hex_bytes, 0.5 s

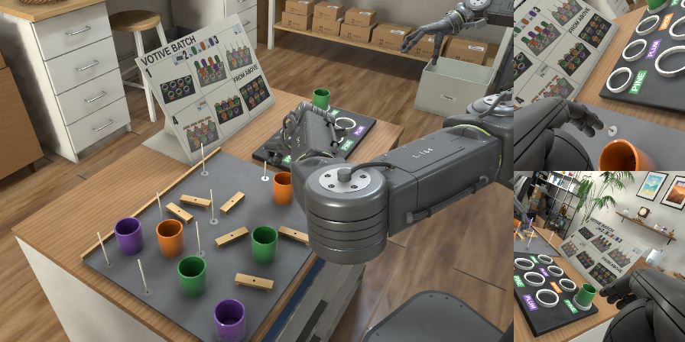R 479 475 1149, -34 90 -28, -94 -34 5, 81, tips 13 -10 103, 18 89 104, 3 90 105, -11 90 102, -24 88 86. L 67 568 724, 0 100 0, 46 0 -89, 70, tips 12 2 104, 20 -80 105, 6 -81 105, -8 -34 55, -18 -33 50. Base. Camera 662, 0 62 79, 100 -1 0

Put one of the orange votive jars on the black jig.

80080080080080080000080080080080080080080080080080080080080080080080B7EA82C8008008002988007E0800800821800800821800800800800800800800800800800
